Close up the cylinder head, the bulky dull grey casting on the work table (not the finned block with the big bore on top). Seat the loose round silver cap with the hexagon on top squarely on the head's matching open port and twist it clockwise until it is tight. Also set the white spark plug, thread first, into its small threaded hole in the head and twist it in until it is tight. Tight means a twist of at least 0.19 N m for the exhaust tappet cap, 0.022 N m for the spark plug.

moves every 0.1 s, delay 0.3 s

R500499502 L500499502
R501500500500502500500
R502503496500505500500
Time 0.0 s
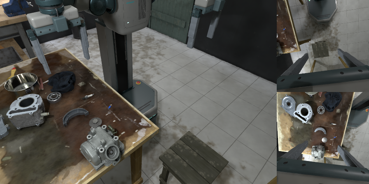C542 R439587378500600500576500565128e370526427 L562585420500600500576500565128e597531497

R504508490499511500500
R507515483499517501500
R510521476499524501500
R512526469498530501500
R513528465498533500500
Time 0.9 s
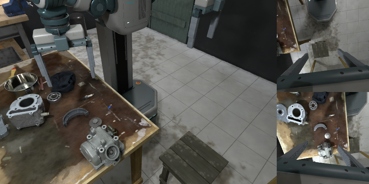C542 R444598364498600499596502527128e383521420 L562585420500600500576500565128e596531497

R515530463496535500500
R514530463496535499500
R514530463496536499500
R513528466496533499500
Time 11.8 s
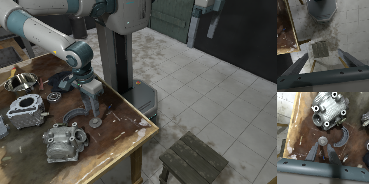C542 R452643372500600500421500561038e381546410 L562585420500600500576500565128e596531497

R500525501
R500518501
R500511501
R500505501
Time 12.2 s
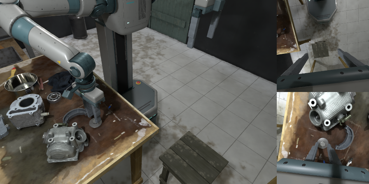C542 R452653373500600501422500563038e383547408 L562585420500600500576500565128e596531497

hold
hold
R500498502500500500476
hold
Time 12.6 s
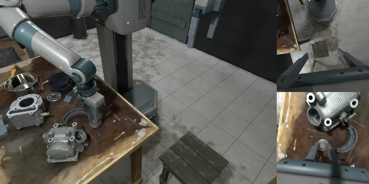C542 R452657373500600500422500563038e385548407 L562585420500600500576500565128e596531497

hold
hold
hold
R500498501500500500504
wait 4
R500493501
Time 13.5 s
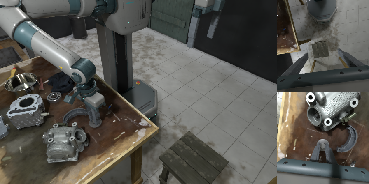C542 R452657373500600501422500563021e385548407 L562585420500600500576500565128e596531497

R500486501
R500474500499498502500
R500466498499494503500
R500462493500487507500e514481496
R501463489501481511500
